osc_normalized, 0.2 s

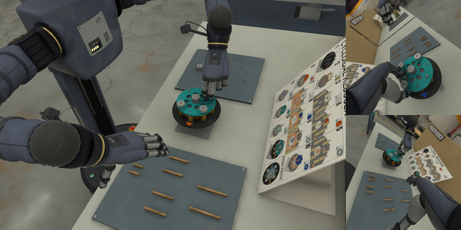R 539 -360 193, 0 0 -100, 34 94 0, 96, tips 15 -26 115, 21 119 115, 4 121 117, -12 121 113, -28 117 92. L 552 14 114, -1 0 -100, -32 95 0, 26, tips 13 -27 124, 25 -68 126, 6 -67 125, -10 -41 58, -21 -40 52. Base. Camera 830 -571 707, -41 55 -73, 85 51 -9

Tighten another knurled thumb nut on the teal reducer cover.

[0.000, 0.003, -0.001, 0.000, 0.000, 0.000, -1.00, 0.000, 0.000, 0.000, 0.000, 0.000, 0.000, 0.000, 0.000, 0.000, 0.000, 0.000, 0.000, 0.000, 0.000, 0.000, 0.001, 0.001, 0.002, 0.006, -0.001, 0.482, 0.46, 0.009, -0.003, 0.000, 0.000, 0.000, 0.000, 0.000, 0.000, 0.000, 0.001, 0.006, 0.029, -0.006, -0.002, 0.021, 0.000, 0.000, 0.000]
